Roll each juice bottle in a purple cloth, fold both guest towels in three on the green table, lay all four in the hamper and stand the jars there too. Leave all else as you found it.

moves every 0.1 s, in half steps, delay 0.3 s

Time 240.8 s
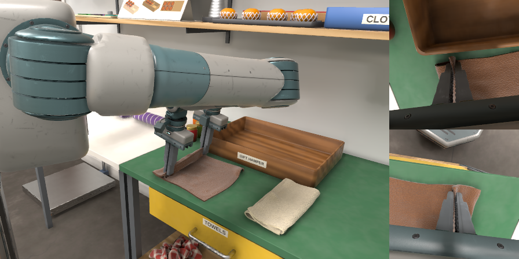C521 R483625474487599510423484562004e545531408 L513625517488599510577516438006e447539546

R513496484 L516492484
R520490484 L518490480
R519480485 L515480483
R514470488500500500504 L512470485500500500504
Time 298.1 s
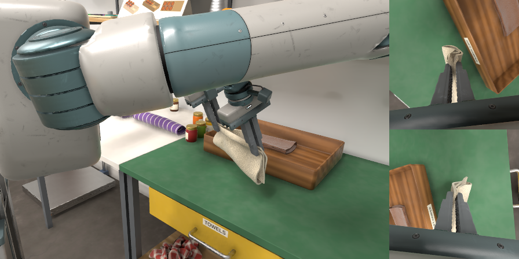C521 R549587440536591521421542455007e569497359 L525587483536591521579458544009e456539539

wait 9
B501499503
B504496513
R500498500 B510492528
B516488543
R503500501 B520485555
B523483564
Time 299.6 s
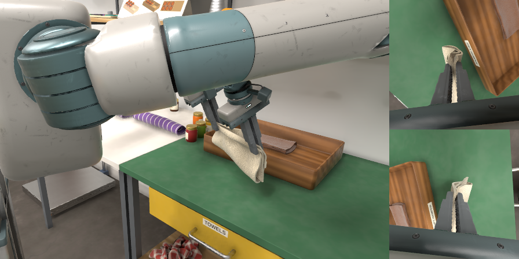C521 R549587443536591522422542453007e570497361 L523587485536591522578458546009e455540540

B525482567
B524482566
B521484560
B517487550
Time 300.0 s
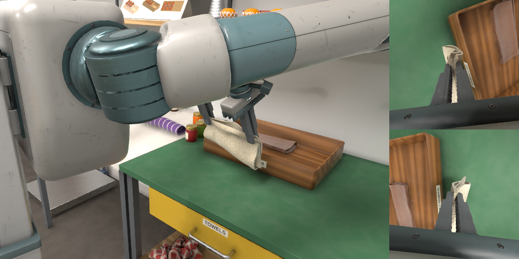C521 R549587467531591529433542438007e586497393 L515587503530591529567458561009e436540543

B513490536
B507494520
hold
hold
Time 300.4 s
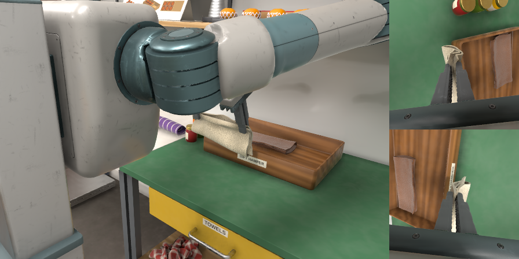C521 R545587483526591532443542429007e592497413 L507587514526591533558458570009e423540542

hold
hold
hold
hold
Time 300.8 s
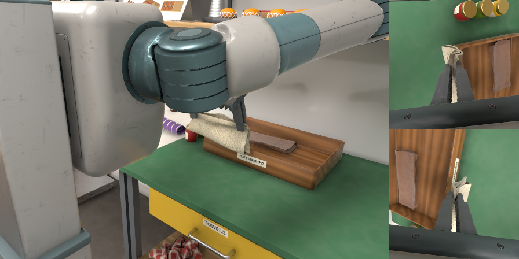C521 R544587485526591533444542428007e593497419 L505586515526591533556458571009e420539542

hold
hold
R520492511503500498500 L521492513503500498500
R541488525504500495500 L542488527504500495500
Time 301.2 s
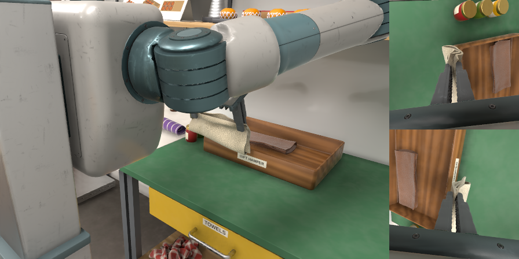C521 R544587485526591533444542428007e593497418 L505587516525591533556458571009e420540542

R561482536505500494500 L562484538505500494500
R570482542507500493500 L570482542507498493500
R576486555508500494500 L578484554507498493500
R584490566508500494500e508506487 L582490567507498493500
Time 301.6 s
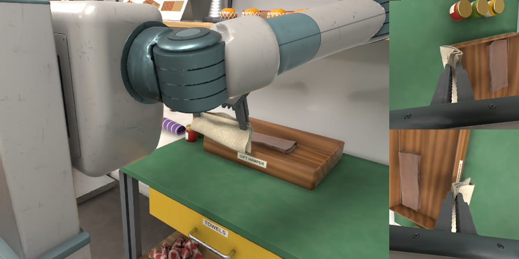C521 R548586488527590534445543429007e594497417 L509586518527590534556457570009e422539542

R588496576507500496500e505508494 L589494577505500494500
R590498582505500494500 L589498585505500494500
R589502585505500494500 L587502586505500494500
R586508587 L586508587
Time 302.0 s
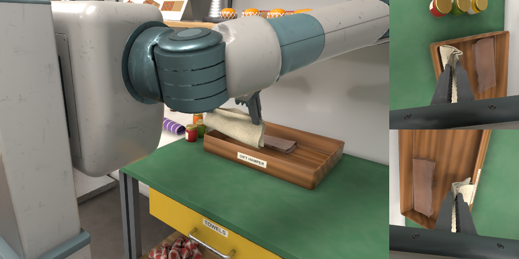C521 R562584499529588538446548431007e596497414 L523584529529588538554453569009e429538541

R586512587505500497500 L584510588
R584516588505500497500e486530533 L584514591504500495500
R584522591e480534542 L582522592505500494500
R580530593505500497500e474542551 L580530593
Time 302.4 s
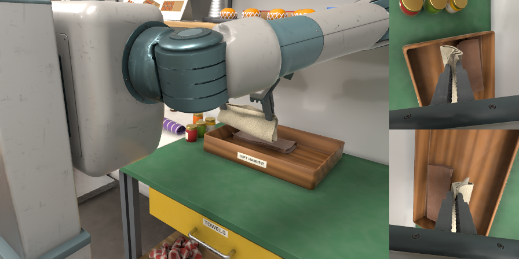C521 R576585513531587539446550432007e595500416 L537585543530587539554451568009e436537539

R577536592505500497500e471550556 L579536594
R572536589 L574536590505500497500
R553526563504498495500 L551524564
L526512535
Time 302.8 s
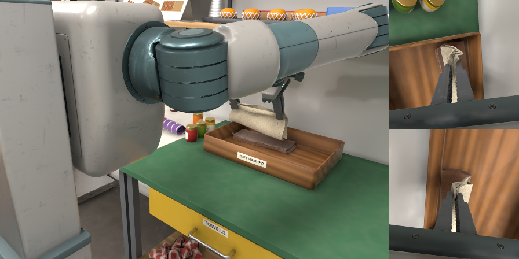C521 R588589526531586540446551433007e593504421 L549589557531586540553449568009e442538537

R509502513 L509502513
hold
hold
hold
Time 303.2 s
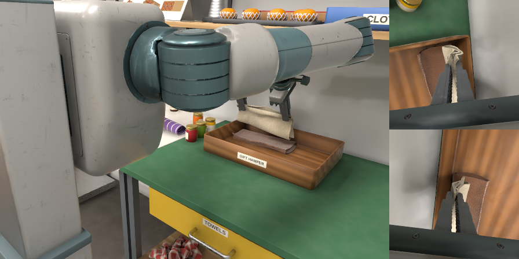C521 R596594536533585541448553433007e589510428 L557594567532585541553448567009e450539534

hold
hold
hold
hold
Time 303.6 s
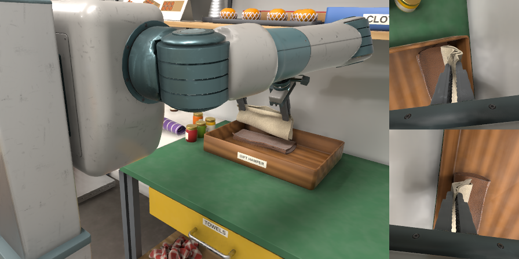C521 R596594536533585541448553433007e589511428 L557594567532585541553448567009e450539534

hold
hold
hold
hold
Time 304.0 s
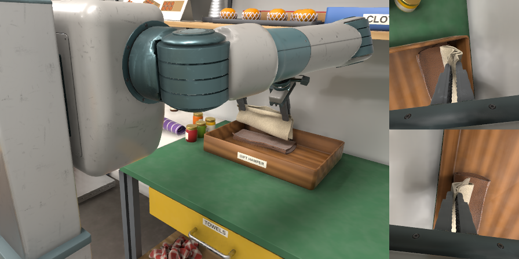C521 R596594536533585541448553433007e589511428 L557594567532585541553448567009e450539534

hold
hold
hold
hold
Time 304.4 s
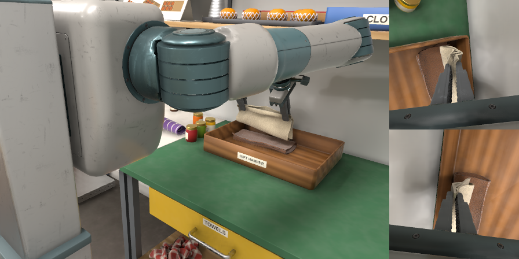C521 R596594536533585541448553433007e589511428 L557594567532585541553448567009e450539534

hold
R500500500 L500498500
R513506513 L513504513
R525514526 L528512527
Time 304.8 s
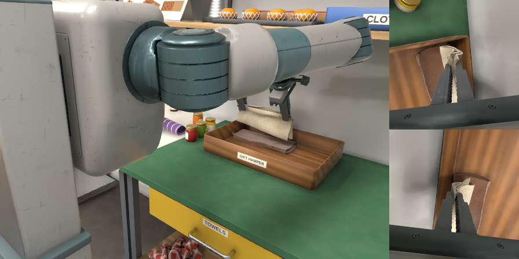C521 R596594536533585541448553433007e589511428 L557594567532585541553448567009e450539534

R538520537502500499500 L538518537
R545524545 L544524543
R550532553 L549534551
R550542553502500499500 L550542553
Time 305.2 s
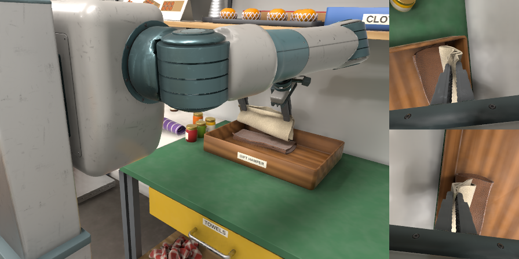C521 R599595539533585541448553433007e588512429 L560595570532585541553448567009e452539533

R529542529500500500500 L529542531
R502538499498500501500 L500538500500500500500
R478534471497500502500e503514498 L476534472498500501500
R466534458493500504500e509508492 L465534459495500503500e481518511
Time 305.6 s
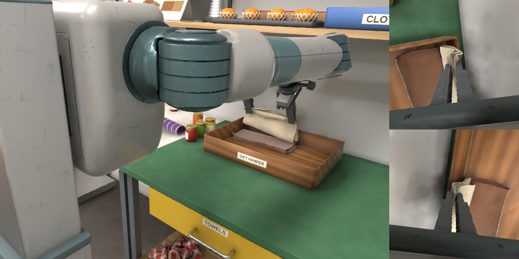C521 R607601547532585541447552433007e582520436 L568601578532586540553448567009e463540528

R461540454490500507500 L462542455490500507500e485518506
R464546454488500511500 L465546456487500509500
R467552459486500512500 L467554459485498510500
R472554463485500513500 L472552463486498512500
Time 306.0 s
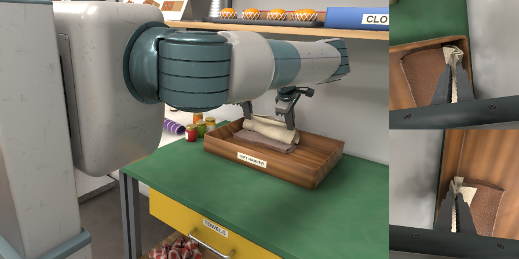C521 R604607544531587539447550432007e582523436 L565607575531587539554450568009e462543527

R473550468483500511500 L476550468486500512500
R478544474483500511500 L479544473485500513500
R485528481 L485528481
L490514490492500506500
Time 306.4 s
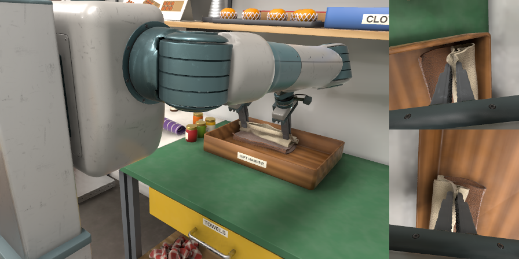C521 R599616538526591533443541429007e583525435 L561616569526591533556458571009e460546527

R496504493497500502500
hold
hold
hold
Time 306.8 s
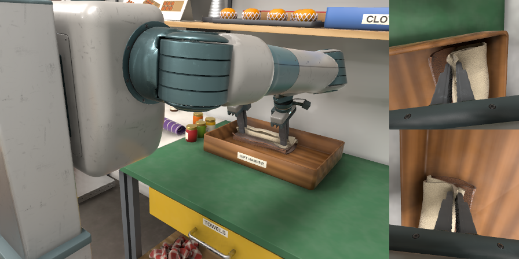C521 R597621535522594527442535426007e582529436 L559621566522594527558465574009e462548526

R499498498
R498498497500500500517 L498498497498500501515
R494502492495500503500 L492500491495500503500
R489504483491500508530 L487502485491500508517
R480502475485500513500 L480502475485500513500
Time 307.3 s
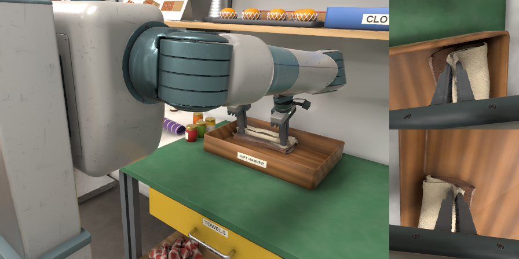C521 R597621535522594527442534426007e581529436 L559621566522594527558466574009e462548526

R473500468480500516506 L475500466481500515506
R467496462478500517500 L469496461480500516500
R465494459480500516500e488500511 L465492459480500516500
R464490457483500514500e496494505 L465490459483500514500
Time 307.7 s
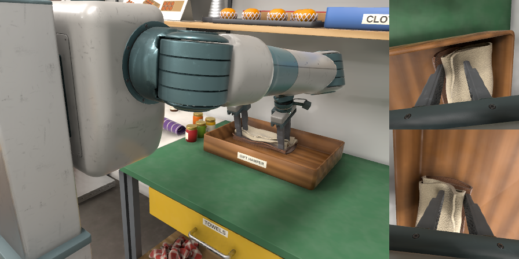C521 R596622534518596523441529425040e581530437 L557622564518596523559471575040e463548525

R469484458488500511504 L467484462486500512504
R474460465495500503500 L472462466493500504500
R478436471502500499505 L476436472502500499505
R477418470507500493500 L475418471508500494500
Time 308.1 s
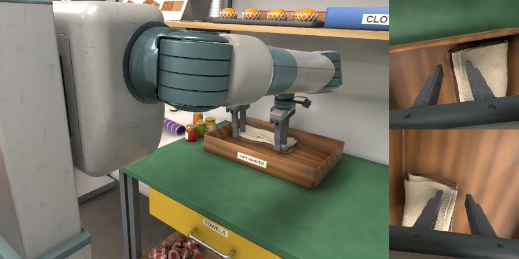C521 R590621527509599511438514422050e581529437 L552621557509599511562486578050e464547525

R471410464510500490505 L471412464512500492505e447472536
R467410459512500489500e538430450 L466410460512500489500e441470538
R467414459513500491500e534434450 L466416460512500489500
R477438470510500493500e520454469 L474438469509500492500
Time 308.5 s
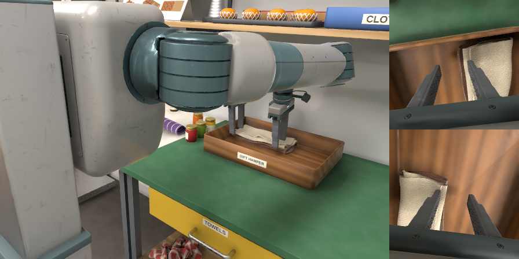C521 R587613523509599511439515422055e585523433 L549613553509599511561486578055e458545529

hold
R493486493
hold
hold
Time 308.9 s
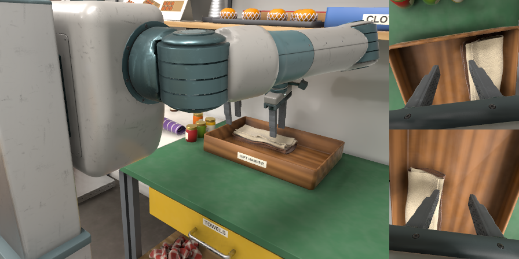C521 R583600517515597519440524424060e592511424 L544600547515597519560476576060e449540534

hold
hold
hold
B500502500
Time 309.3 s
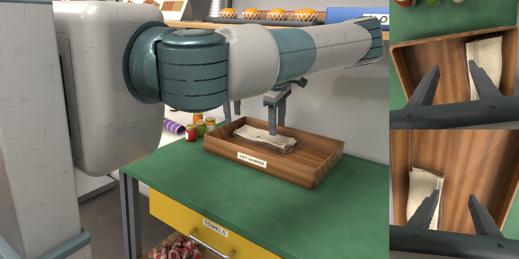C521 R582599516515597519440525424060e592510423 L543599547515597519560476576060e448540535

B500506500
B500512500
B500519500
B500526500
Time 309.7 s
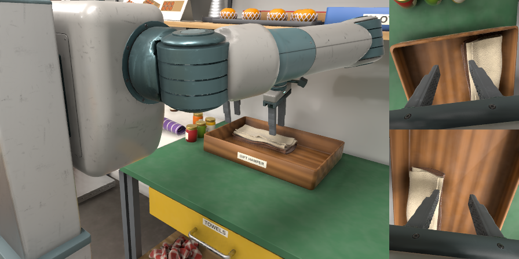C521 R582599516515597519440525424060e592510423 L543599547515597519560476576060e448540535

B500532500
B499537499
B499543499
B500548500
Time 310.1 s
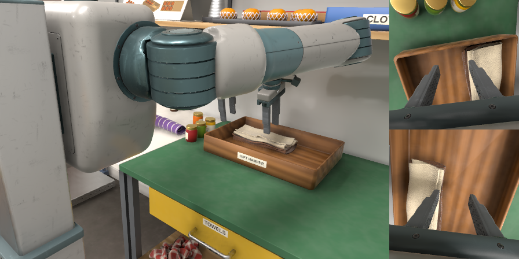C521 R574599522515597519440524424060e583510431 L536599553515597519560476576060e438540542

B500553500
B499557499
B499561499
B500564500
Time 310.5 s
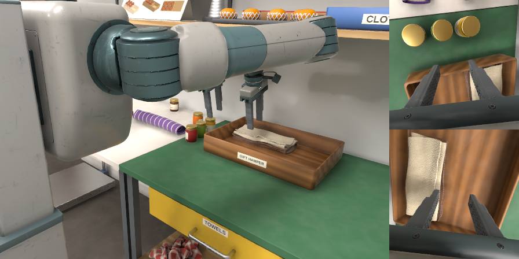C521 R561599532515597519440525424060e571510439 L523599562515597519560476576060e427540551

B500567500
B499569499
L497498499 B499571499
B499572500
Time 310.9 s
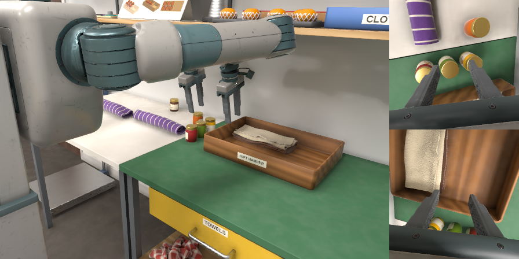C521 R538598550515597519439525424060e544510460 L499599581515597519560476576060e401540572

B500572500
B500572499
B499572499
B499570499
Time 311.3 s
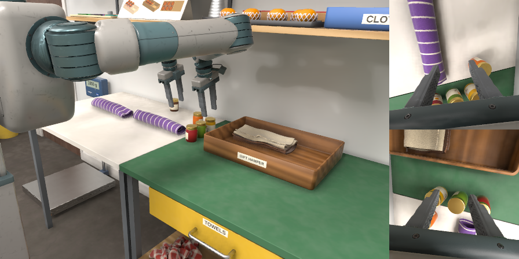C521 R513599569515597519439524424060e519510479 L474599600515597519561476576060e376540591

B500568500
B500565500
B499562499
B499558499
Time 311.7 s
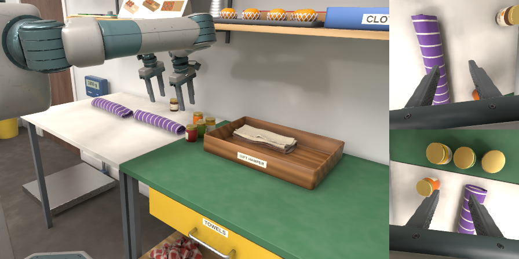C521 R488599588515597519439524425060e495510498 L450599619516597519561476576060e352540610

B499555500
B500550500
B500545499
B500539500
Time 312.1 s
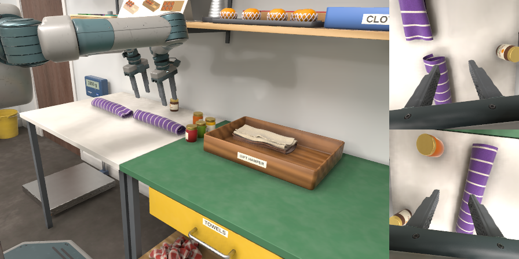C521 R467599604516597519439524425060e474510513 L429599635516597519561476576060e331540626

B499534500
B500528500
B500521499
B500515500
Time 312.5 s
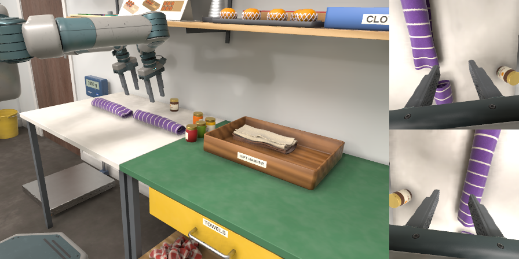C521 R454599615516597519439524425060e463510522 L415599646516597519561476575060e320540635

B500509500
hold
hold
R509504474497500502508 L464502508495500506508
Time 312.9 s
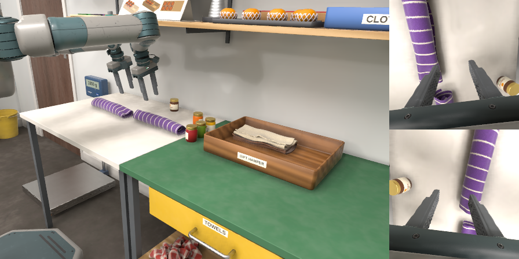C521 R446599621516597519439524425060e455510528 L407599652516597519561476575060e312540642

R516508455493498504516 L427508521486498512516
R523512441493498507500 L395514530480498516500
R524514435491498508508 L387516533478498517508
R526516432491498508500 L383516534476498519500
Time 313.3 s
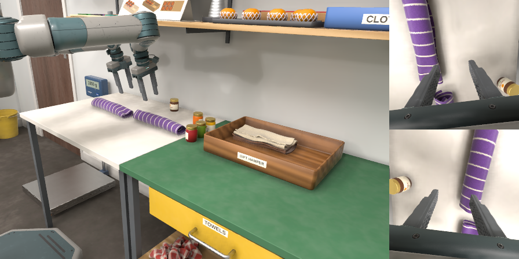C521 R446599621515597519439524425068e455510528 L407599652515597518561477575065e311540642

R525516434491498508500 L390514531478498517500
R520510450492500506500 L418508522485500513500
R510504472495500503500 L453502510491500508500
L481500504
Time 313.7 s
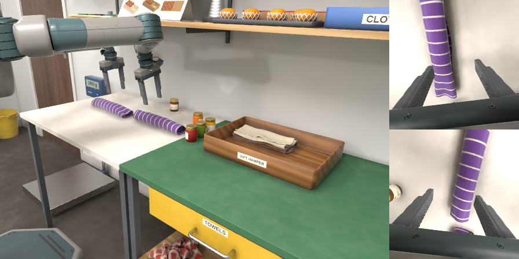C521 R451602610510598514439517423084e461512519 L387602658505600505562493578084e298541646

hold
R501498497
hold
R499502498 L498502497
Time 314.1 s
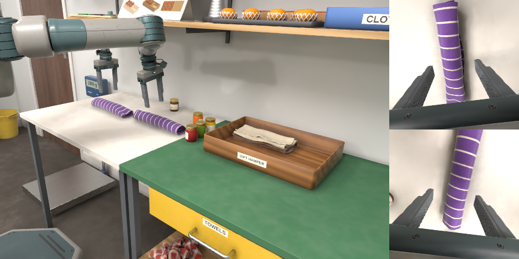C521 R453603605508599511439514422084e462513517 L380603661500600500562500578084e295541647

R499524498500502500500e495512511 L497526495500502500500
R499552498500504500497e494530516 L496554493500506500497
R499572498e492540517 L493576493500508500500
R499582498500504500500 L494584492502508499500
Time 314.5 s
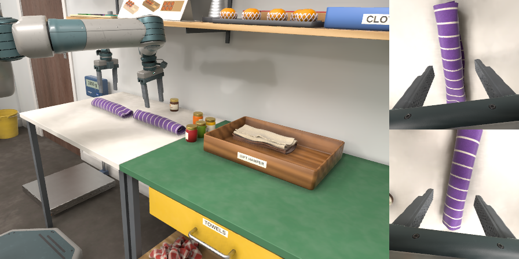C521 R453604605508599511439514422084e462513517 L380604661500600500562500578084e296542647

R500580500 L496582493502506499500
R500574500 L497576495
R501568502502502499500 L498570497e507530488
R500564500 L498566497
